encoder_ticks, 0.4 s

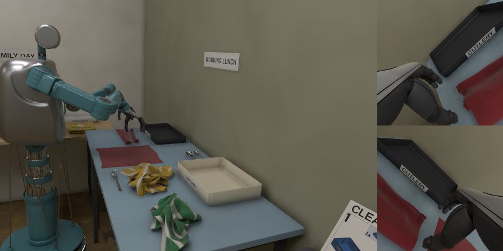R joints 70 25 -79 101 32 -83 74, 526 -72 88, 0 0 -100, 100 0 0, 70, tips 15 4 124, 21 89 125, 4 89 125. L joints 35 30 -26 107 23 -86 31, 536 239 88, 0 0 -100, -100 0 0, 70, tips 15 -4 124, 21 -89 126, 4 -89 126. Torso joints 344. Base. Camera 160 -1744 551, 38 89 -24, 92 -38 5
2842,2338,1153,3201,2411,1104,2886,70,15,4,124,21,89,125,4,89,125,2448,2395,1755,3261,2314,1072,2395,70,15,-4,124,21,-89,126,4,-89,126,344,0,0,2048

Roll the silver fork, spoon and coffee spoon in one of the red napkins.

2842,2338,1153,3200,2411,1104,2886,70,15,5,124,21,89,125,4,89,125,2443,2371,1733,3284,2283,1051,2422,80,15,1,124,21,-94,126,4,-95,125,344,0,0,2048
